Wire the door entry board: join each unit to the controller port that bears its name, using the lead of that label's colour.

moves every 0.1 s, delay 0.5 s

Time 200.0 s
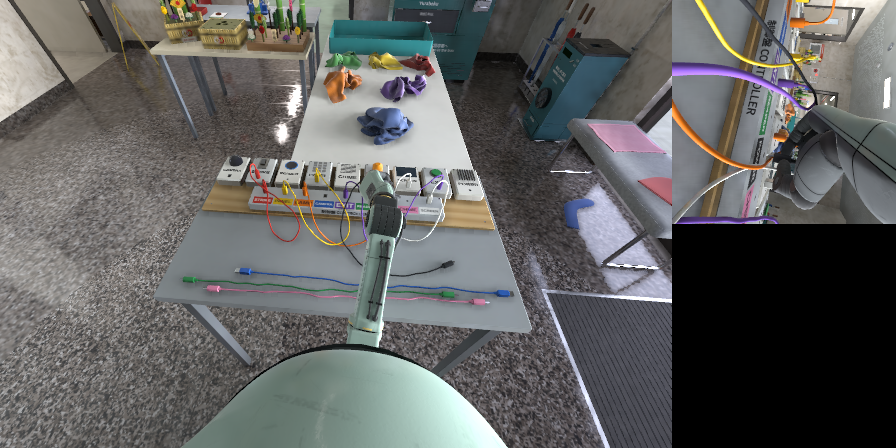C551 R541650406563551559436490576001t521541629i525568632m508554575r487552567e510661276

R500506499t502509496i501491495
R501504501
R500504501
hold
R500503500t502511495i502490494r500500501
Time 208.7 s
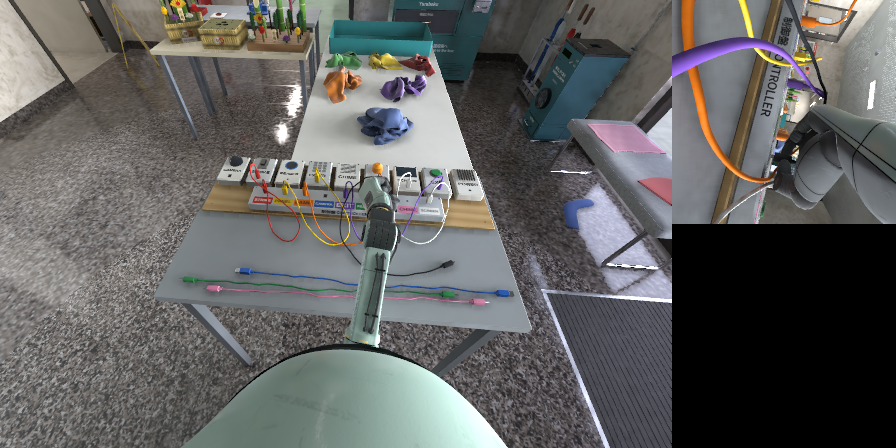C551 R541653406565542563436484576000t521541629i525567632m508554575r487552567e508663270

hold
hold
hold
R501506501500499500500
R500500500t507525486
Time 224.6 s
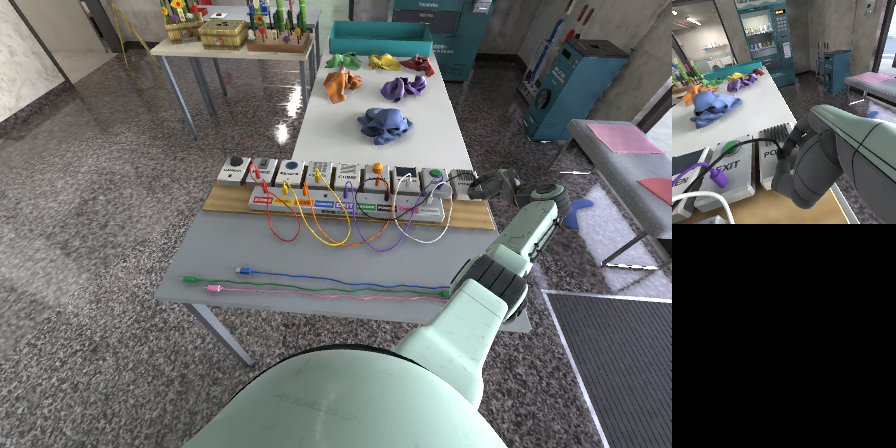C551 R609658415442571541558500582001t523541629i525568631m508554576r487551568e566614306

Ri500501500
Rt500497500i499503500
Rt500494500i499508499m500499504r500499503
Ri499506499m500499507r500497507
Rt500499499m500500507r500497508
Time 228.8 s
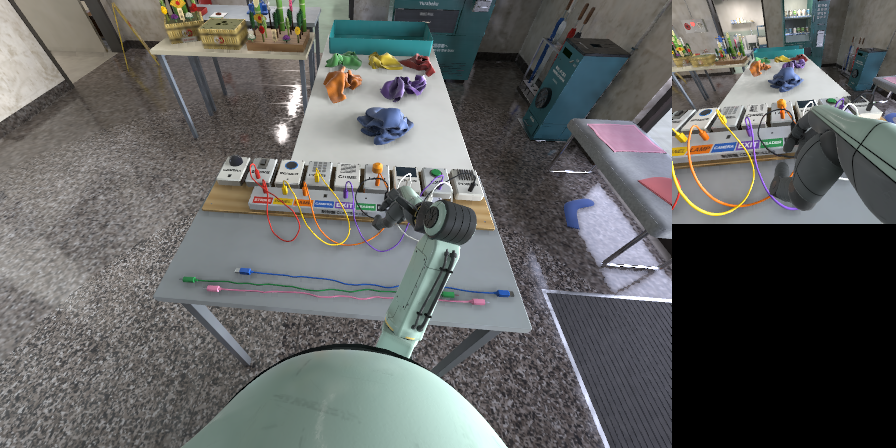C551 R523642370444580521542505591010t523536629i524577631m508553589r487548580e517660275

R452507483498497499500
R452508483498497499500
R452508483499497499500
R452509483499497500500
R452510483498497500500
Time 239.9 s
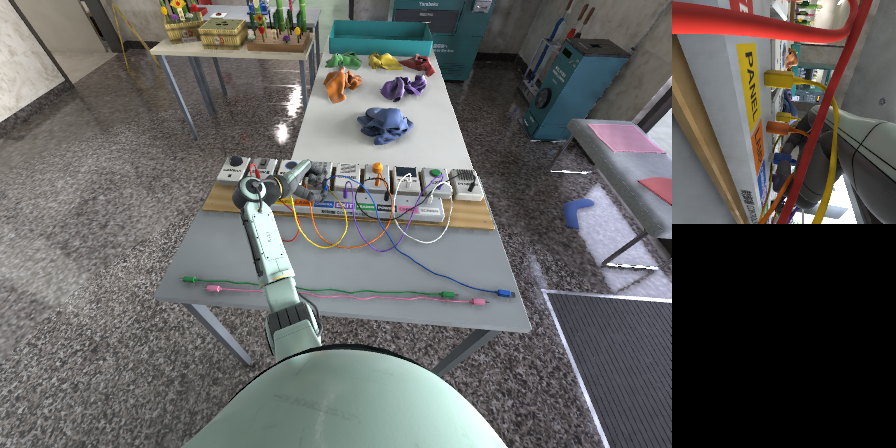C551 R494653409585553505504484599001t521541629i524568632m508554576r486552568e479647299

R502513500499500499500
R502513500
hold
hold
R501506500499500500500
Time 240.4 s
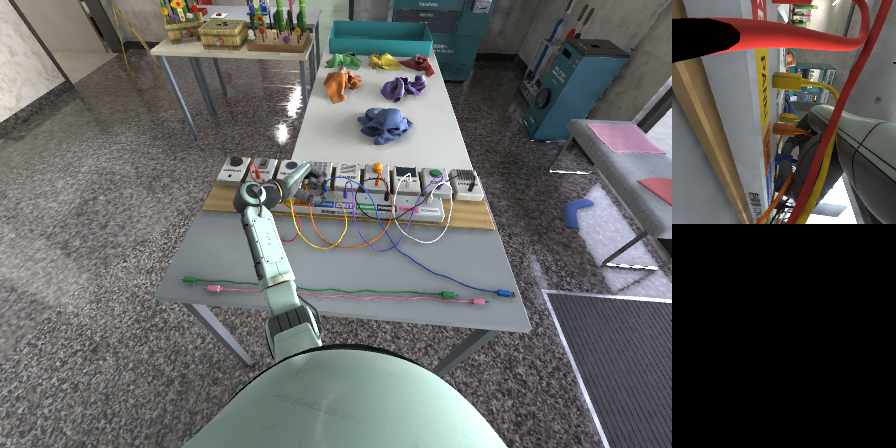C551 R494655409585553508504480598001t518541629i524568633m508554576r486552568e479648297

R500501500
R500500500t507519490i504481486m500499503r500498502
R500500500500500499500t505506497i501496494m500498508r500497507
Rt504496500i499507498m499500509r500499508
Rt504494500i499508498m499500507r500499507
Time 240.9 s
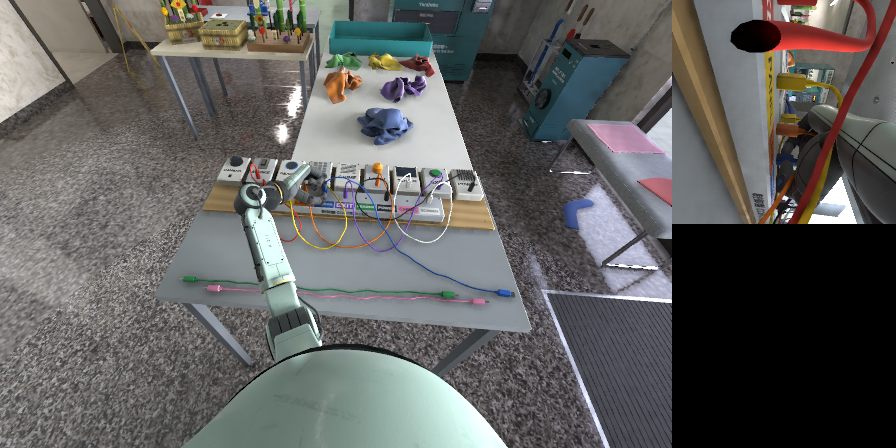C551 R494656409585553508503480598000t517542628i524568633m508554576r486552568e479648297

Rt504494501i499508499m500500503r500499506
Rt501496501i499506500m500500503
Rt500499500i499505500m500500503
Rt499501500
Rm500500502
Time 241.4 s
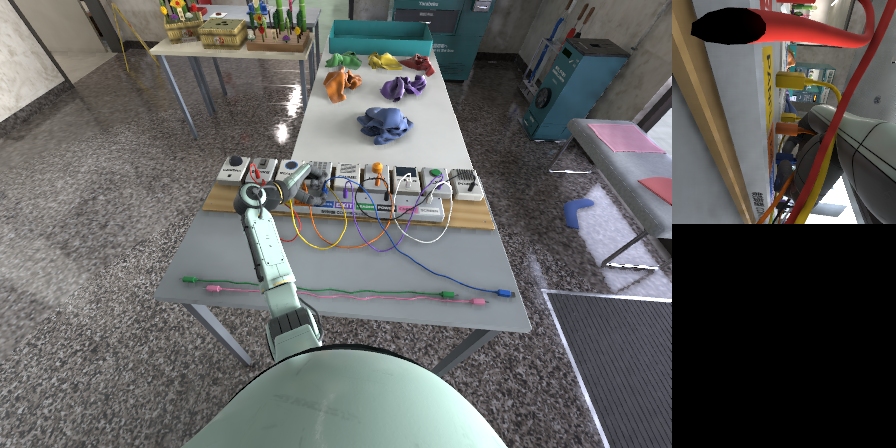C551 R494656408585552508503480598005t521539628i524573630m508553585r487550576e479649297

hold
Ri500501501
hold
Ri500500501
R498499501500500502500
R497498501499500506500
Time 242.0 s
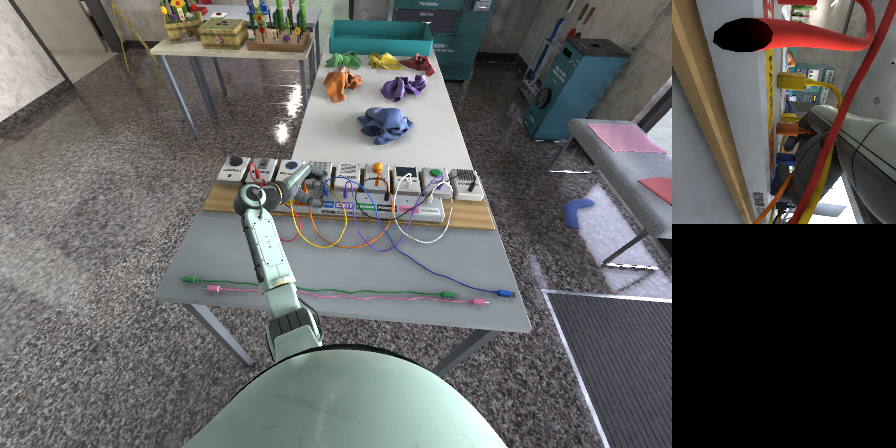C551 R494656408585552508503480598010t522537629i523578630m508553590r487549580e479649296

R495496501499500511500i500499500
R493494500499500514500
R492491500498500516500
R491488500498501515500
R487477499499501509500
R484466499500500504500
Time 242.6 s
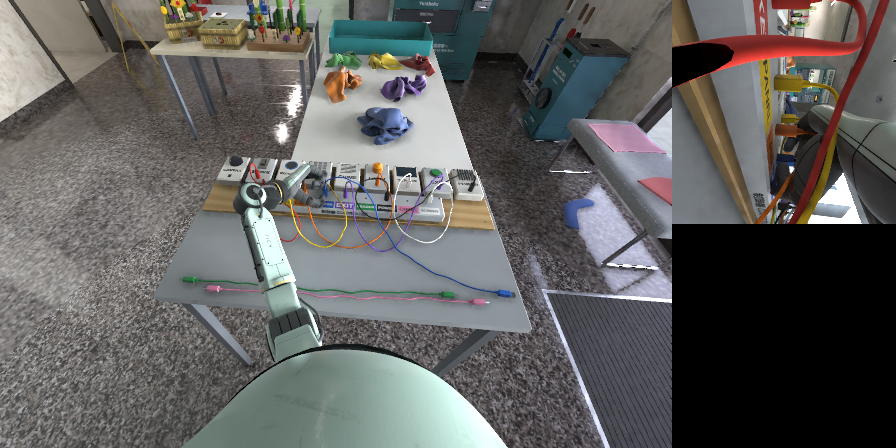C551 R493656408581558508504481598009t522537629i523577631m508553590r487549580e479648297

R486462499
R491465499
R496473499
R499482500
R500490500
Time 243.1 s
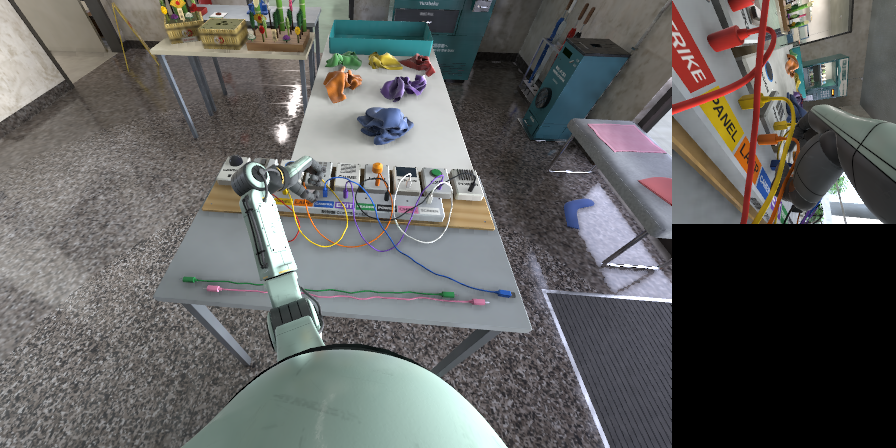C551 R486648408566575506508485598009t522537629i523576631m508553590r487549580e477644302

R500495500
hold
hold
R501500500
hold
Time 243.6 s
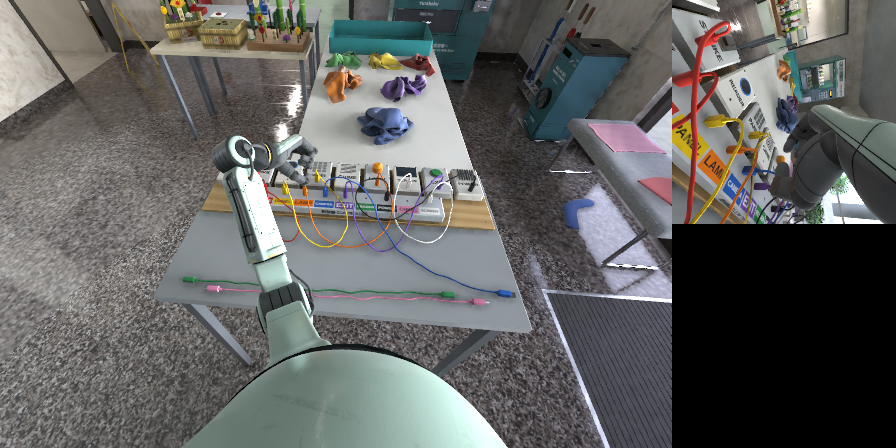C551 R483633408566575506508485598009t522537629i523576631m508553590r487549580e474639307

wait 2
R510501493
R523503486
R535505479499501501500
R541506474
R544507472499501501500
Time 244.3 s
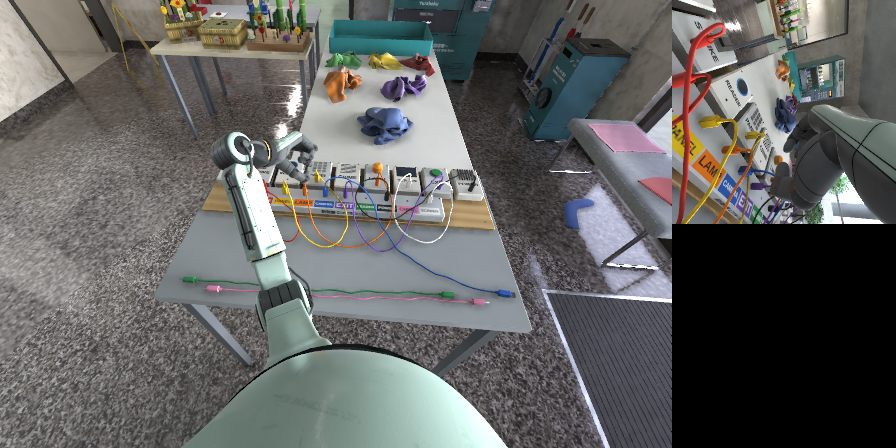C551 R483632408566575506508485598009t522537629i523576631m508553590r487549580e474639308

R544507472499502501500
R545507472499502501500
R545507472498501501500
R545507472498501501500
R544507472499502501500
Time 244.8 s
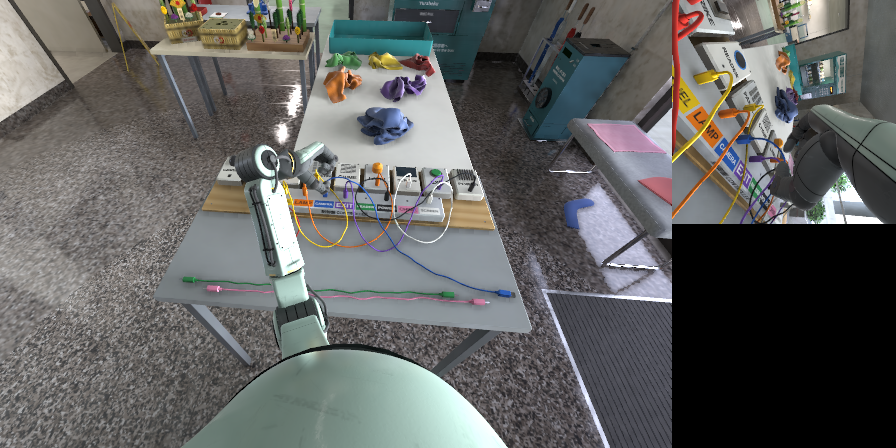C551 R502635396565576505509486599009t522537629i523577631m508553590r487549580e485648299

R544508472499502501500
R544508472499501501500
R544507472499501501500
R544507472499502501500
R544507472499502501500
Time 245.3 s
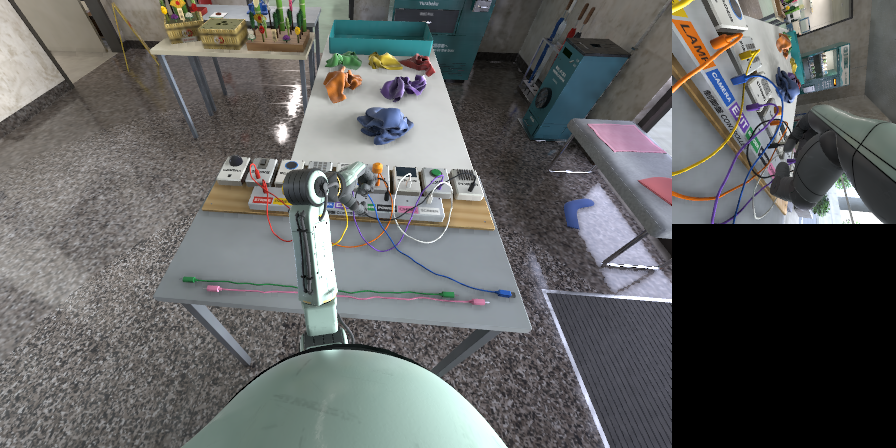C551 R527639380563578502512487598009t522537629i523577631m508553590r487549580e497656287

R544507472499501501500
R544507472499501501500
R544507472499501501500
R544507472499501501500
R544507472499502501500
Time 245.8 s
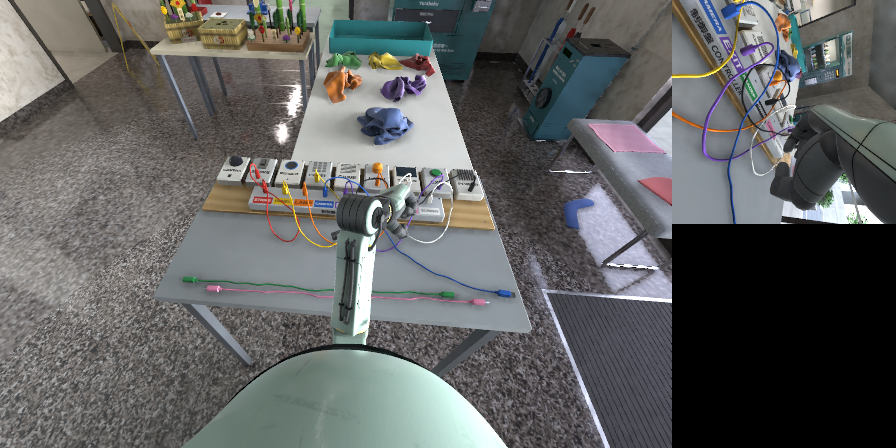C551 R552644364560580500514489598009t522537629i523577631m508553590r487549580e507661275

R544508472
R544509473499501501500
R544510473499501501500
R543512473499501501500
R538515476
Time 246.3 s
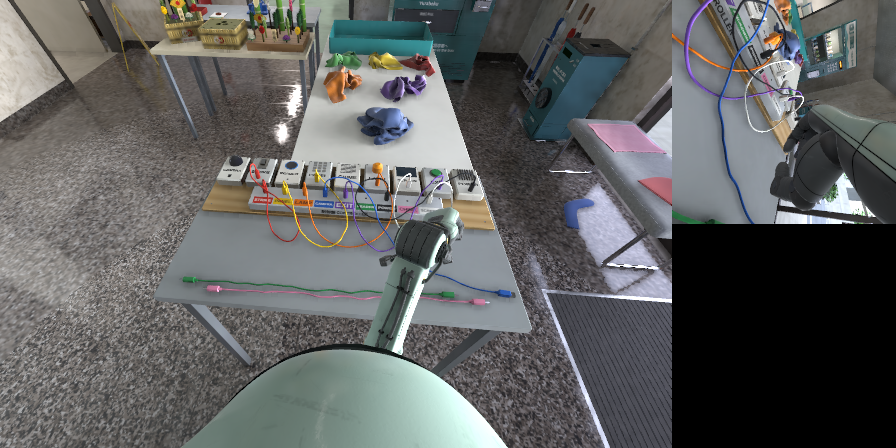C551 R576648348558581498516491598009t522537629i523577631m508553590r487549580e514663266

R532515481499501500500
R521514487
R511513494500501500500
R505508498
R502503499
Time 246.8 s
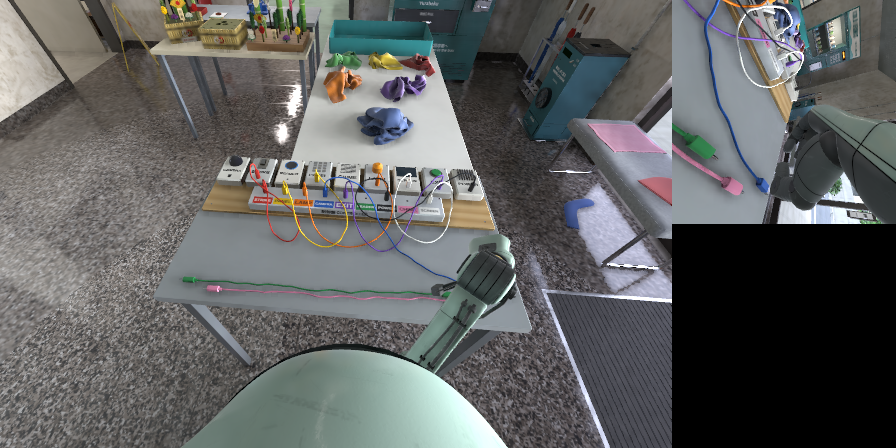C551 R600654333556583496517493598009t522537629i523577631m508553590r487549580e520664260

hold
hold
R500500500
hold
hold
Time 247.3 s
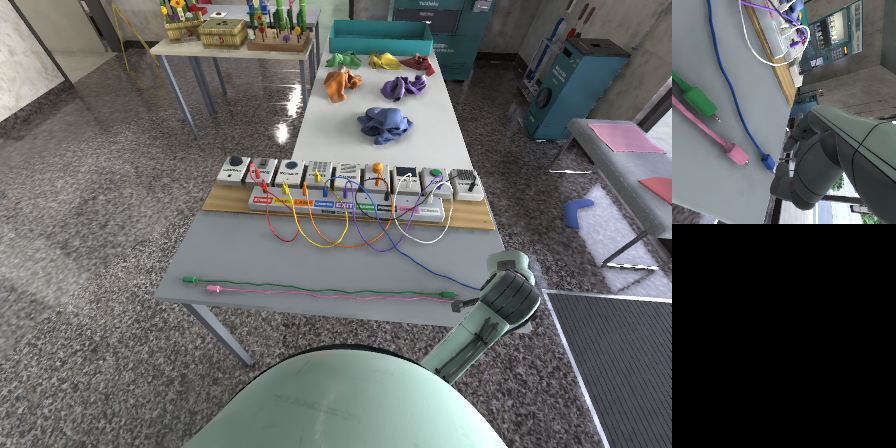C551 R607660329556583495519493598009t522537629i523577631m508553590r487549580e520664258

R501504500498500493500
R501508500497500487500
R500509501497500485500
R501508501497499484500
R501509501497499484500
R501510500498500485500
R501511500499500491500
R500512500499499497500
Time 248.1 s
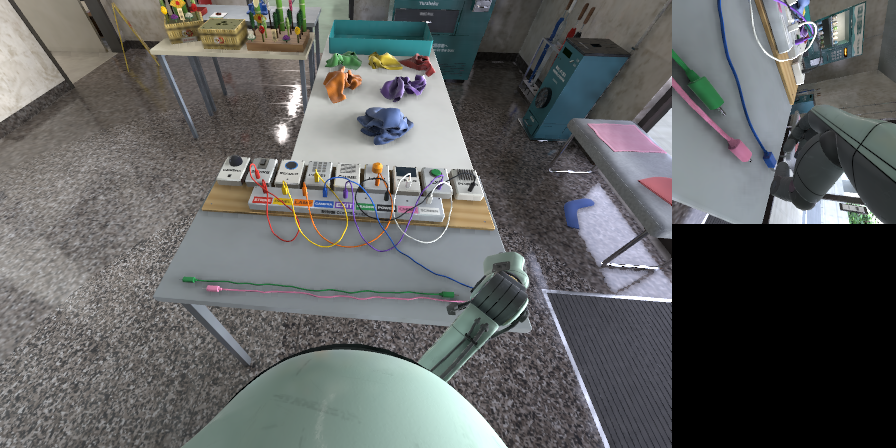C551 R608662329566575493518494598009t522537629i523577631m508553590r487549580e514665254

R500508500
hold
hold
Rt501500500i500498500
Rt501503500i501495500
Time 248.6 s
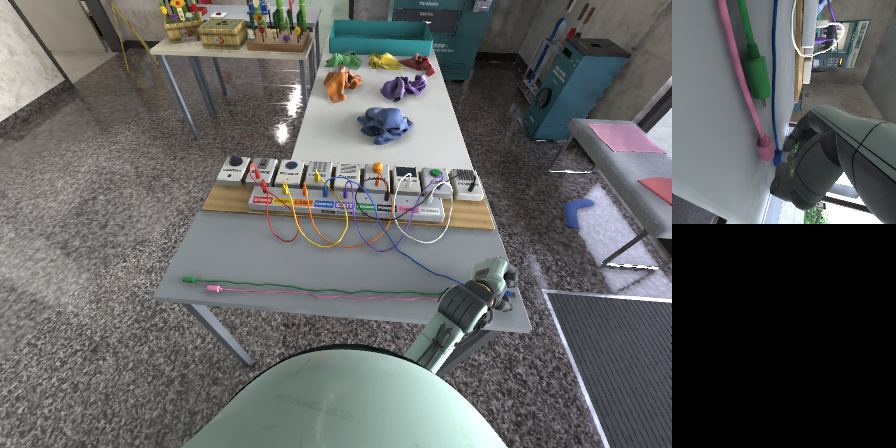C551 R609666329581558490516494599009t522537629i523577631m508553590r487549580e506667247

Ri501495500
Rt501503500i501494499
Ri500494500
Rt500502500
Rt500500499i500499499m500500499r500500499
Rt501504498i501496497m500500497r500500497
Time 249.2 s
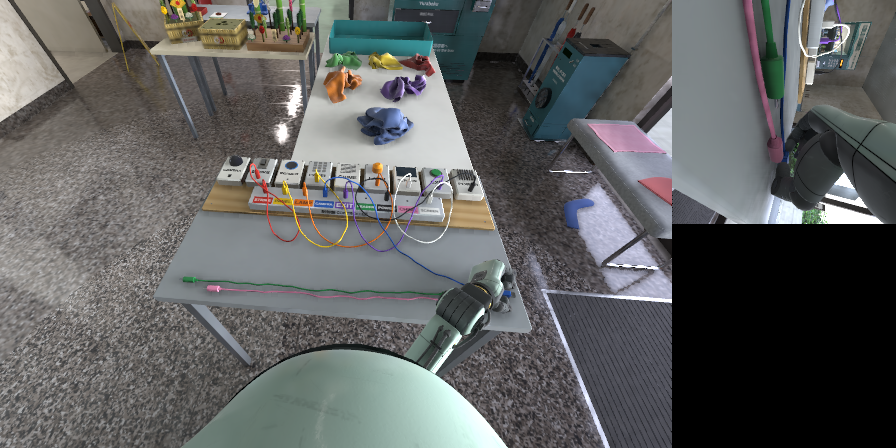C551 R609668329581557490516494599006t522538628i524573631m508553590r487549580e506667247

Rt501507496i501493495m500500496r500500496
Rm500500496r500500496
Rt501508497i501492496m500500496r500500497
Rm500500496r500500497
Rm500500496r500500497
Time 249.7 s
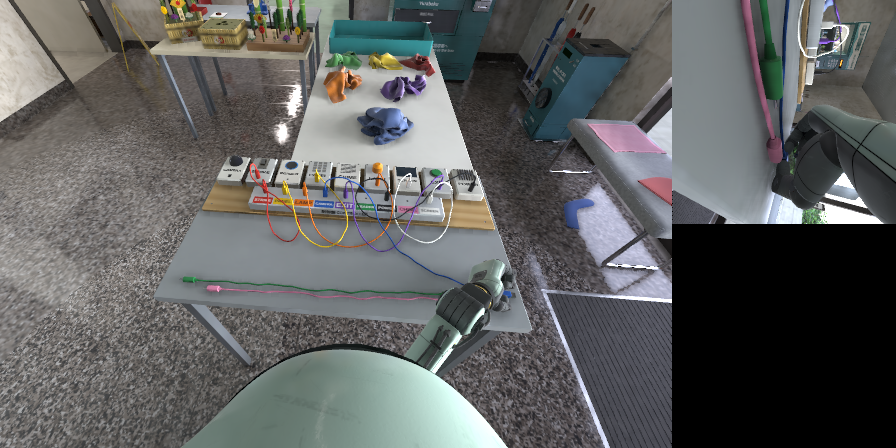C551 R609668329581557491516494599003t522539628i524570631m508553589r487549579e506667247

Rm500500496r500501497
Rm500500496r500501497
R500499500t502510496i502490495m500500497r500501497
R495493501t502514494i503486493m500501497r500501497
R488486503t502513494i503487493r500501498
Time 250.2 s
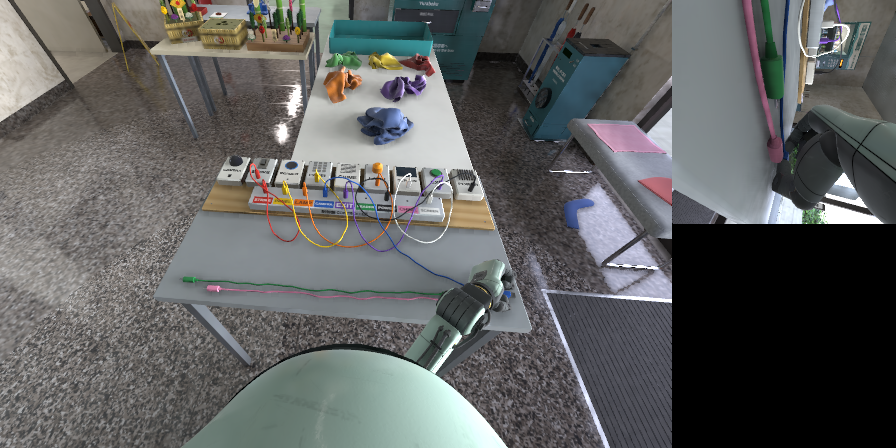C551 R609668329581557490516494599001t522541628i524569630m508553582r487549574e506667247

R473480505501500503500t501508497i501491496m500501498r500501498
R460477507501500507500t501506498i499493497r500501499
R453480509501500509500t501507497i499492496
R451485510501499510500t501509496i501491495
R451489510501499510500t502510495i502489494
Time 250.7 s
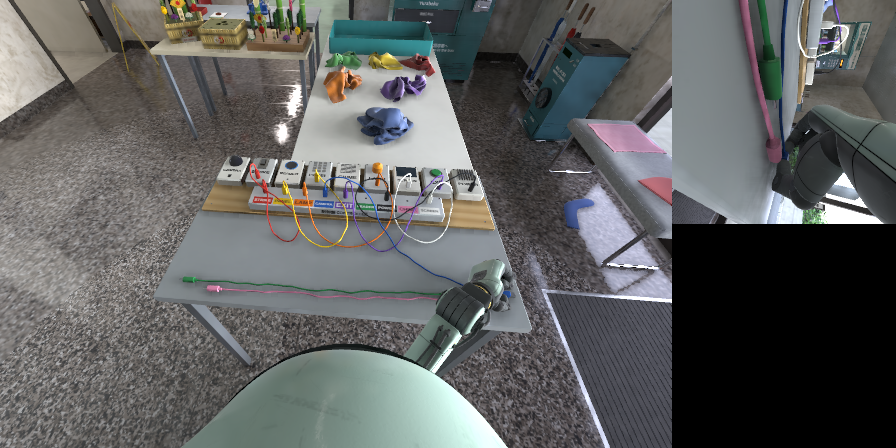C551 R607666329581558490516494599001t522541628i526569631m508554577r487550569e506667247

R450491510500500510500t502512494i502488493
R449493510500500511500t503513494i503486492
R449494510501499511500t502515493i503485491
R450494510501499511500
R450494510501499511500
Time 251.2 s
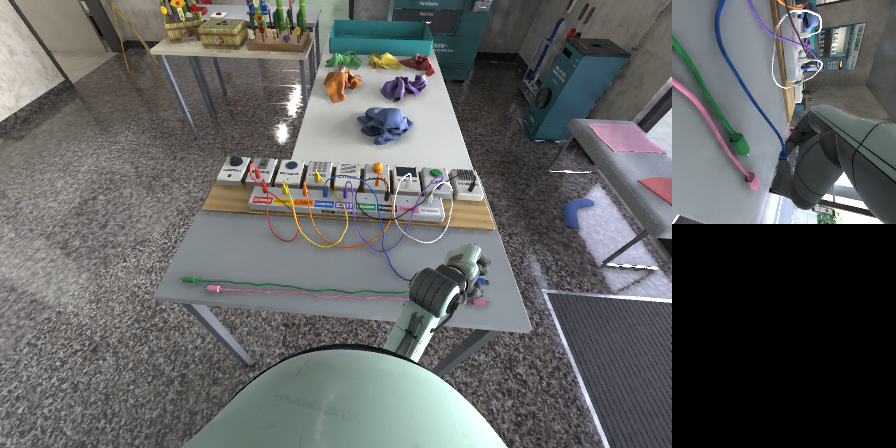C551 R584656334573568493515494599002t522541628i524569631m508554575r487551567e505667249

R450495510501500511500
R449495511501500511500
R449495511502499510500
R449495510503498510500
R449495509504498510500
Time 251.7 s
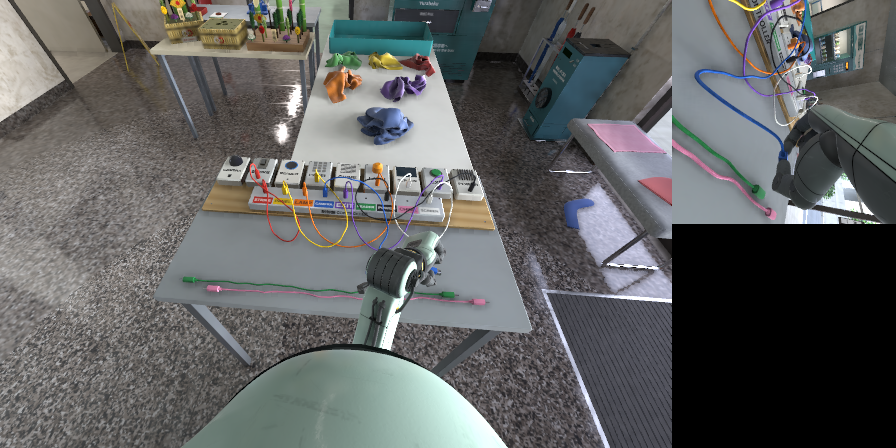C551 R555653339559581495515496599001t522541628i526569631m508554575r487551567e504666254

R449495509506498509500
R449495509507497510500
R450495509506497511500
R450495510505497511500
R449496510505497511500
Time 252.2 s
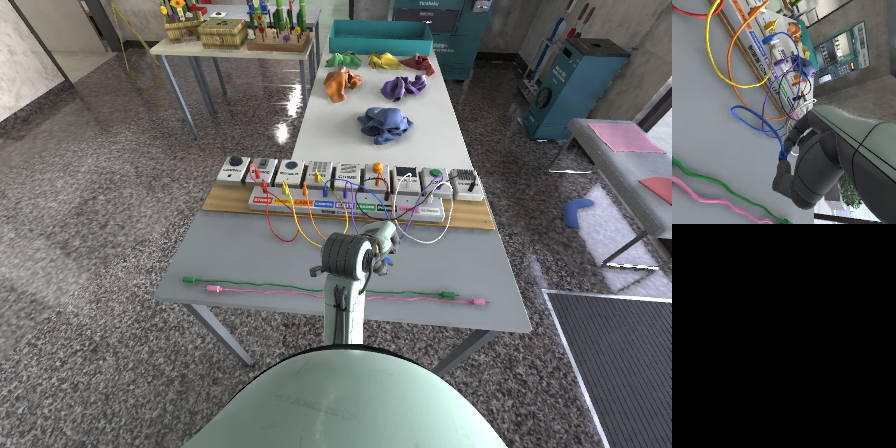C551 R526651345543590499514494599001t521541628i526569631m508554575r487551567e501665260

R450496510504497512500t504515493
R453495509503497511500
R471497505502498507500
R491499502
Rt503513494i501487492
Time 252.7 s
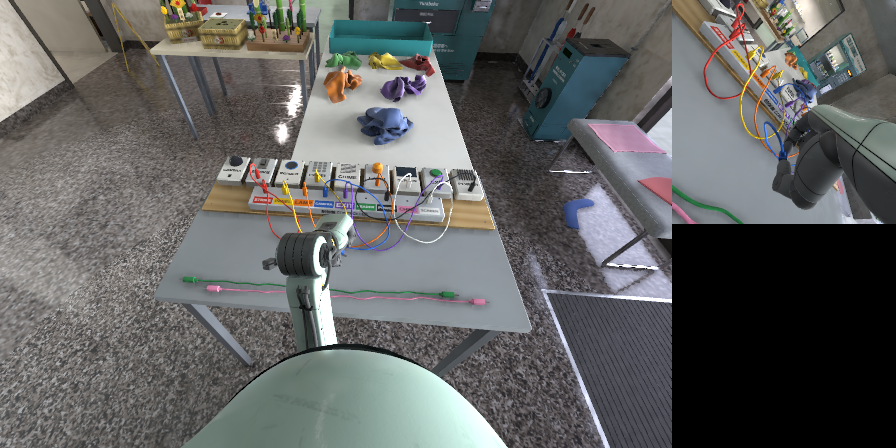C551 R497648350526596511511485598001t521541628i526569631m508554575r487551567e496665263

R501500500500500501500t502509496i500491494r500501499
R498500501500500501500t502506497i500493496
R480498504501499505500
R460496508501498510500
R452495510500498512500t502507497r500500501
